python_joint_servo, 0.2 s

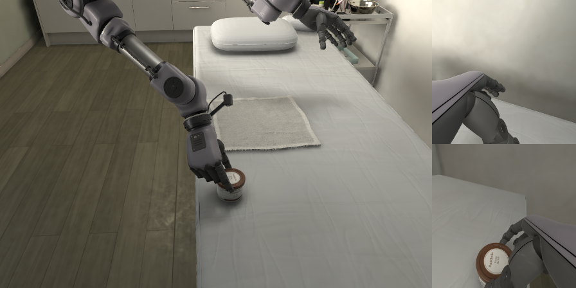R joints -27 -3 91 139 31 -88, 295 -189 53, 33 23 -91, 55 -83 -1, 47, tips 17 0 124, 23 78 125, 5 45 63, -12 43 56, -28 41 51. L joints -39 17 101 -58 -21 148, 326 360 227, 68 -32 -66, -42 -91 2, 96, tips 15 12 123, 26 -105 124, 5 -106 125, -16 -106 122, -40 -102 103. Torso joints 680. Base. Camera 631 -699 603, -47 65 -59, 81 58 0
right.servo_j([-0.468, -0.051, 1.591, 2.433, 0.538, -1.541])
right.gripper.move(0.047)
right.move_thumb(0.017, 0.000, 0.124)
right.move_index(0.023, 0.078, 0.125)
right.move_middle(0.005, 0.045, 0.063)
right.move_ring(-0.012, 0.043, 0.056)
right.move_little(-0.028, 0.041, 0.051)
left.servo_j([-0.687, 0.299, 1.764, -1.012, -0.364, 2.584])
left.gripper.move(0.096)
left.move_thumb(0.015, 0.012, 0.123)
left.move_index(0.026, -0.105, 0.124)
left.move_middle(0.005, -0.106, 0.125)
left.move_ring(-0.016, -0.106, 0.122)
left.move_little(-0.040, -0.102, 0.103)
torso.move(0.680)
base.move(0.000, 0.000, 0.000)

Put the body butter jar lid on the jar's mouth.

right.servo_j([-0.459, -0.059, 1.566, 2.398, 0.536, -1.518])
right.gripper.move(0.031)
right.move_thumb(0.018, 0.048, 0.116)
right.move_index(0.020, 0.038, 0.110)
right.move_ring(-0.012, 0.043, 0.055)
left.servo_j([-0.690, 0.302, 1.769, -1.006, -0.366, 2.580])
torso.move(0.679)
